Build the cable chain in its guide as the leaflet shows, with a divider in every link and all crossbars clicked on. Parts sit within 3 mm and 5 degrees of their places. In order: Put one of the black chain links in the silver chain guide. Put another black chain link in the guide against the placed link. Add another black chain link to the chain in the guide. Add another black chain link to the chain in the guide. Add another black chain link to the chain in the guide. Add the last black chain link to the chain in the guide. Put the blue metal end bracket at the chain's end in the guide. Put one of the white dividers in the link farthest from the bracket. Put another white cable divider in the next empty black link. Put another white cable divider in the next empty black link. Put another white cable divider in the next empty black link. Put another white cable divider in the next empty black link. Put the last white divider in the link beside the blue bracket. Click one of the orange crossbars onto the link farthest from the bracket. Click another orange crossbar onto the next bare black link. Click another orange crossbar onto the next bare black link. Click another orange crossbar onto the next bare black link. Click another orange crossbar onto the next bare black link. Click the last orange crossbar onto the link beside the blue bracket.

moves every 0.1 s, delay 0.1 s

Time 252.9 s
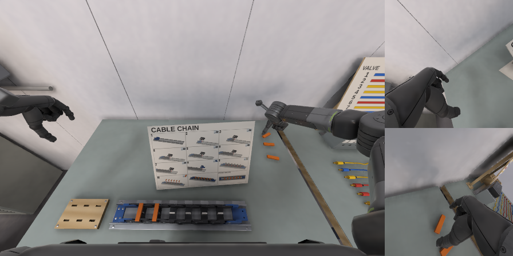C548 R613643376500600500586500550058t515497624i515596626m507544574r490540566l478539559e613557297 L401573316500600500501500400048t515497624i515410626m507457574r490460566l478461560e365552228 E500548

R501519499500501500500t500504500i500496500
R500514500t500505500i500496500
R500509500i500496500
Rt500504500i500496500
Rt500504500i500496500
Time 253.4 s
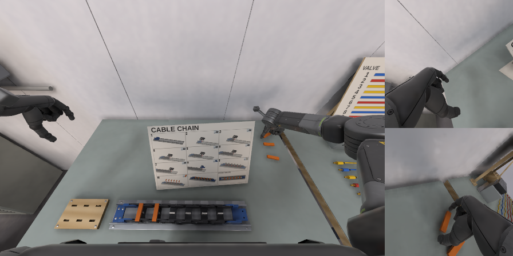C548 R614652376500600500587500550046t515505624i515589626m507544574r490540566l478539559e611562298 L401573316500600500501500400048t515497624i515410626m507457574r490460566l478461560e365552227 E500548

R500499499t500504500i500496500
Rt500504500i500496500
Rt500504500i500496500
Rt500504500i500496500
Ri500495500
hold
Rt501514498i501486498m500500498r500500498l500500498
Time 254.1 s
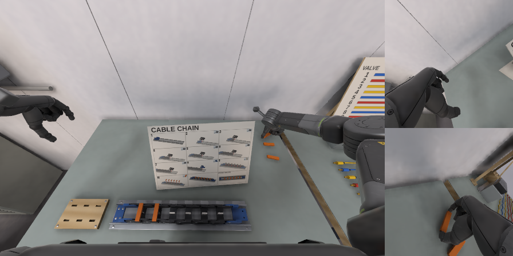C548 R614652376500600500587500550036t515511625i515581626m507544574r490540566l478539559e611562298 L401573316500600500501500400048t515497624i515410626m507457574r490460566l478461560e365552227 E500548

Rt502525496i502476496m500500497r500500497l501500497
Rt502529494i502473494m500500497
Rt502531493i503470493m500500497r500500497l501501497
R501497499m500500497r500500497
R501493499t502530494m500500497l500500498
R500488500m500500497r500500497l500500498
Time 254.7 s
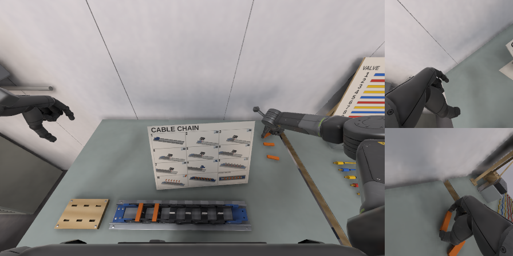C548 R614652376500600500587500550033t515514624i515580625m507544570r490540561l479540555e611562298 L401573316500600500501500400048t515497624i515410626m507457574r490460566l478461560e365552227 E500548

R500483500e503488499
R501479499m500500497r500501497l500501498
R501477499
R500476499m500500497l500501498
R500476500r499501499
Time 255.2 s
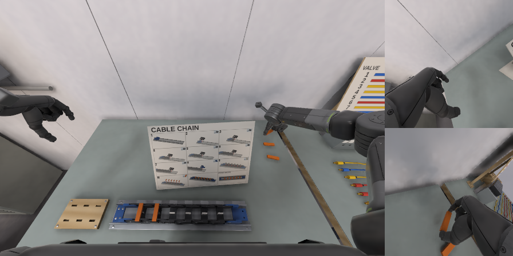C548 R614643376500600500587500550034t515513624i515580625m507544565r490541558l479541553e613556297 L401573316500600500501500400048t515497624i515410626m507457574r490460566l478461560e365552228 E500548

R500481499
R500488499m500501499r499501499
R500494499
hold
Rr500502499
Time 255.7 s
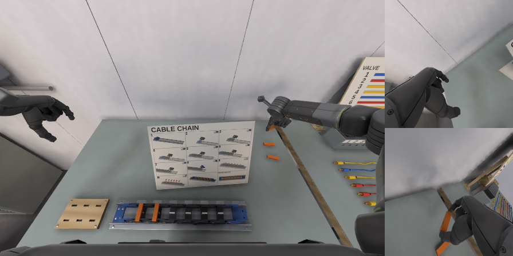C548 R614635376500600500587500550034t515513624i515580625m507545563r490542556l478541551e615553295 L401573316500600500501500400048t515497624i515410626m507457574r490460566l478461560e365552228 E500548

hold
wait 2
R497497492
R494495483
R489491473500502500500
R485488464501505500500
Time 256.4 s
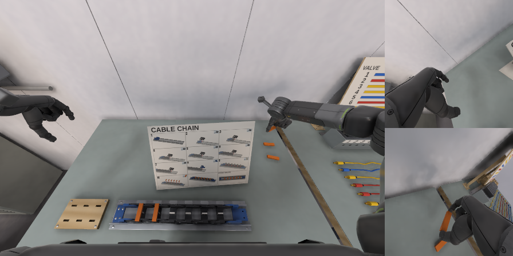C548 R612634371500600500587500549034t515513624i515580625m507545563r490543556l478541551e618551292 L401573316500600500501500400048t515497624i515410626m507457574r490460566l478461560e365552227 E500548

R479485455501509501500
R476483449502513502500
R474482447502517502500e511491485
R474482448502519501500 Le500501500
R473483450502520501500
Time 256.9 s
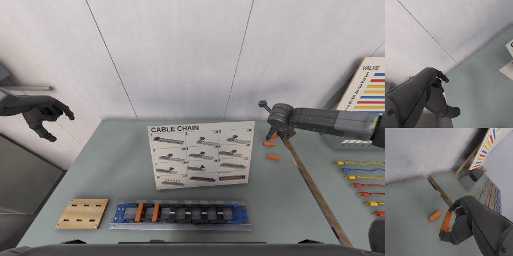C548 R601627347499600504595500530034t515513624i515580625m507545563r490543556l478541551e625547283 L401573316500600501501501400048t515497624i515410626m507457574r490460566l478461560e365553228 E500548

R470485451502522502500
R467486454502523502500e494496508
R463490457502523501500
R460494461503524500500
R457497465503524500500e473493532
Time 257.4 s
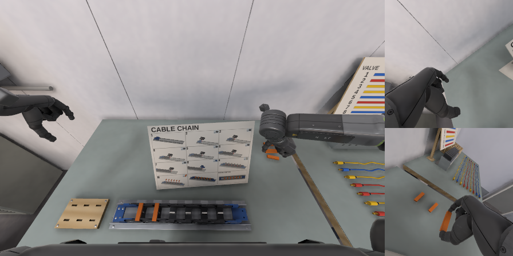C548 R584620324499599511600502491034t515513624i515580625m507545563r490543556l478541551e622547288 L401573316500600501501501400048t515497624i515410626m507457574r490460566l478461560e365553228 E500548

R455500468503524500500e464486537
R453501471503525500500e458489538
R452504473502525500500e454493536
R451506476503525500500e453498533
R450507477503526499500e453507530
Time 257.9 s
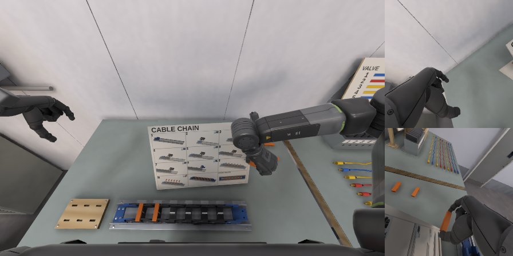C548 R564620309505599516589503454034t515513624i515580625m507545563r490543556l478541551e606542302 L401573316500600500501500400048t515497624i515410626m507457574r490460566l478461560e365553228 E500548

R449507477503526499500e453513526 Le500501500
R449508478502525499500
R449509478502524499500
R448508478502524499500
R447508477503524498500e456521511
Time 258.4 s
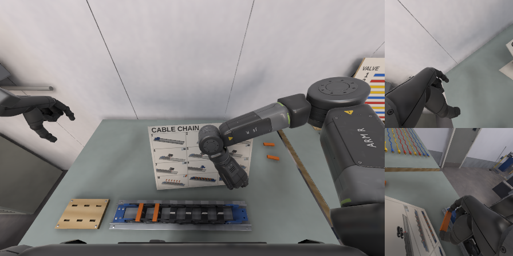C548 R536625297517597517558504419034t515513624i515580625m507545563r490543556l478541551e578550316 L401573316500600500501500400048t515497624i515410626m507457574r490460566l478461560e365553228 E500548

R447508478502523498500e457523507
R446509477502522498500
R445509477501521498500
R445509476501520498500
R446508478501518499500e460530495
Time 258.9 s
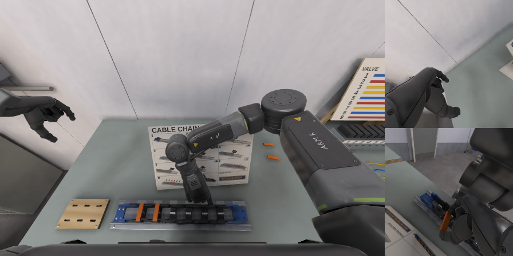C548 R512629286527595513526505404034t515513624i515580625m507545563r490543556l478541551e560559318 L402573316500600500501500400048t515497624i515410626m507457574r490460566l478461560e366553228 E500548

R449508479501515499500e466544490
R457508481500512500500e471545487
R464506484500509500500e475537486
R473505488501505500500e478530486
R481505491501502500500e483525487
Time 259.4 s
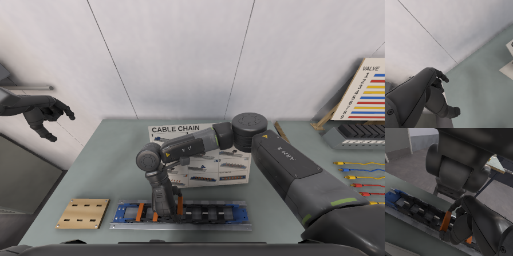C548 R487633275533594506501506400034t515513624i515580625m507545563r490543556l478541551e541579312 L402573316500600501501501400048t515497624i515410626m507457574r490460566l478461560e366553228 E500548

R490505495e490519490
R496504498e496512494
R500502500e498510495
R501501500e499509496
hold
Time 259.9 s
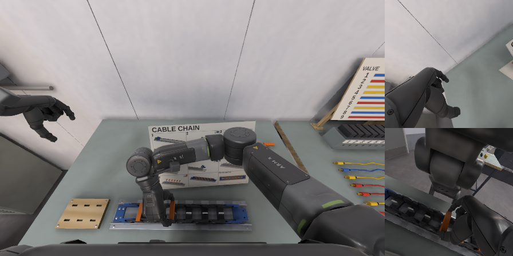C548 R483635273533594506500507400034t515513624i515580625m507545563r490543556l478541551e539586308 L402573316500600501501501400048t515497624i515410626m507457574r490460566l478461560e366553228 E500548

R501500499
R500499499
hold
hold
hold
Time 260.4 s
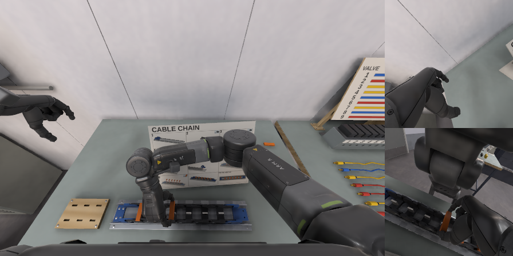C548 R483635273533594506501507400034t515513624i515580625m507545563r490543556l478541551e539586308 L402573316500600501501501400048t515497624i515410626m507457574r490460566l478461560e366553228 E500548

hold
hold
R502500500
hold
hold
R501499500
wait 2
R501505500499501500500
R501510500
R501512500
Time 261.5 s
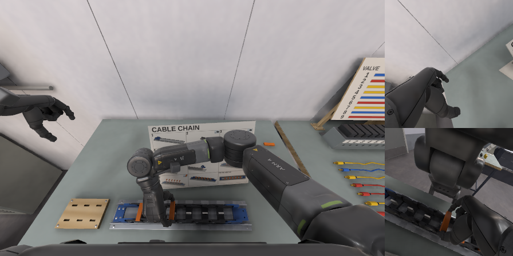C548 R483638273533594505500506400034t515513624i515580625m507545563r490543556l478541551e540588308 L402573316500600501501501400048t515497624i515410626m507457574r490460566l478461560e366553228 E500548

R501509501
R501506500e499506496
R500503499e500508495
R500502499e498509494
R499502499e498509494
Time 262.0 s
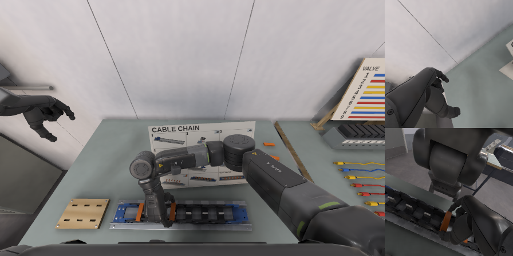C548 R483641273533594505500506400034t515513624i515580625m507545563r490543556l478541551e540591306 L402573316500600500501500400048t515497624i515410626m507457574r490460566l478461560e366553228 E500548

R499501498500500501500
R499500498500500503500
R502500498499500510500
R504501499498499516500
R506501501496499521500
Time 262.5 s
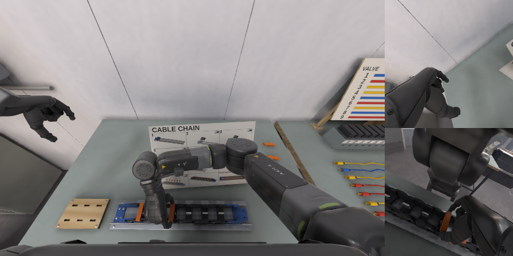C548 R483642272524597504499505400034t515513624i515580625m507545563r490543556l478541551e542593305 L402573316500600501501501400048t515497624i515410626m507457574r490460566l478461560e366553228 E500548

R507502502495499522500e537507501
R506504502497500515500
R503505501
R501505500
R501504500
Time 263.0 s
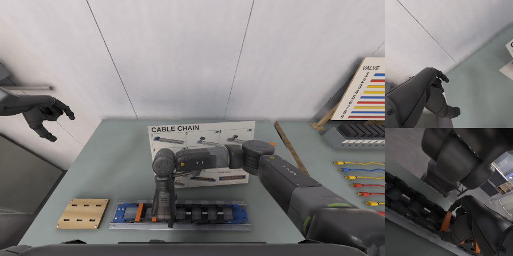C548 R483643273499600499500499400034t515513624i515580625m507545563r490543556l478541551e556596305 L402573316500600501501501400048t515497624i515410626m507457574r490460566l478461560e365553228 E500548

R502499500
R502496500
R501494500499500500500t504530493
R501493500
R501495500
